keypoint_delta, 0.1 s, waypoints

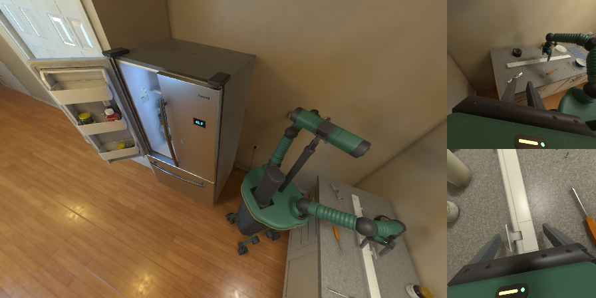R 1124 1156 201, -10 94 -33, -92 4 40, 105. L 935 794 904, 49 58 -65, -80 2 -60, 26. Base. Camera 2131, 6 72 69, 100 -8 0

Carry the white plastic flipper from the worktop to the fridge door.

R495532488501500500501501500 L499501501502500500501500500 B500500500
